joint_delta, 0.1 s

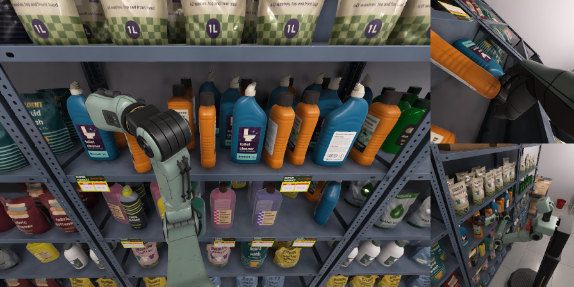R joints -16 57 139 32 -103 -83, 574 247 1364, 98 18 4, -18 98 0, 59, tips 19 17 149, 31 95 150, 8 96 150, -13 49 78. Torso joints 509. Base. Head 0 31. Camera 120 0 1513, 85 0 -52, 0 -100 0

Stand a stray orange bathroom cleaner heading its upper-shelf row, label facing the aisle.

R500500500500500500503t500498500i500501500m500501500r500500501
